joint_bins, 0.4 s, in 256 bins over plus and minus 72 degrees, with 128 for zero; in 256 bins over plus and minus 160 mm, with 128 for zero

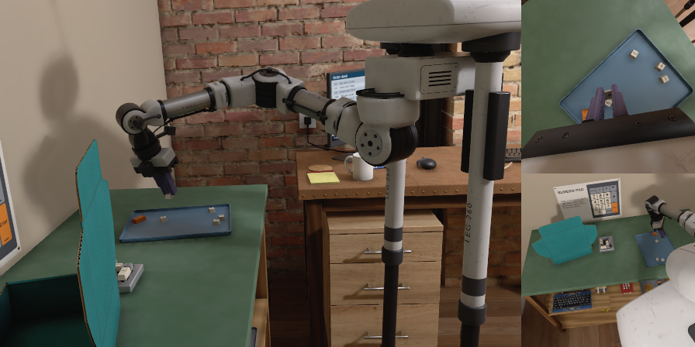R joints 68 107 -102 80 -81 103 142, 682 -337 83, -34 -22 -91, -70 70 10, 13. Torso joints 601. Base. Camera 832 965 475, -29 -92 -27, -95 31 -5

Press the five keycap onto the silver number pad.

125 126 138 127 133 128 80 0 128 128 128 128
